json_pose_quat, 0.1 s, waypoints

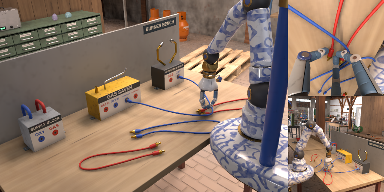R 369 -60 38, 0 9 -100, -87 49 4, 15, tips 0 -30 146, 8 4 147, -8 4 147. Base. Camera -431 975 743, 70 -57 -44, -65 -75 -6
{"arm": {"position": [0.369, -0.060, 0.038], "rotation": [0.024, -0.505, 0.862, 0.036], "gripper": 0.015, "thumb": [0.000, -0.030, 0.146], "index": [0.008, 0.004, 0.147], "middle": [-0.008, 0.004, 0.147]}, "base": [0.000, 0.000, 0.000]}

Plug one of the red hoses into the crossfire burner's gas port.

{"arm": {"position": [0.368, -0.061, 0.020], "rotation": [0.025, -0.488, 0.872, 0.038], "thumb": [0.000, -0.029, 0.146], "index": [0.007, 0.004, 0.146], "middle": [-0.007, 0.004, 0.146]}}
